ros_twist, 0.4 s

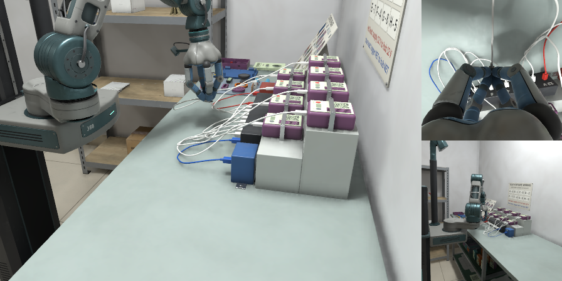R 433 224 917, 15 -4 -99, 85 51 11, 5, tips 0 -14 158, 14 0 158, 0 10 159, -10 0 159. Base. Camera 743 -795 1276, -26 86 -44, 96 28 -1

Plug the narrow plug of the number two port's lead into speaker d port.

twist: {linear: {x: 0.132, y: 0.075, z: 0.043}, angular: {x: 0.00, y: 0.02, z: 0.52}}
gripper: {position: 0.000}
thumb: {thumb_x: 0.000, thumb_y: 0.000, thumb_z: 0.000}
index: {index_x: 0.000, index_y: 0.000, index_z: 0.000}
middle: {middle_x: 0.000, middle_y: 0.000, middle_z: 0.000}
ring: {ring_x: 0.000, ring_y: 0.000, ring_z: 0.000}
cmd_vel: {linear: {x: 0.000, y: 0.000}, angular: {z: 0.000}}
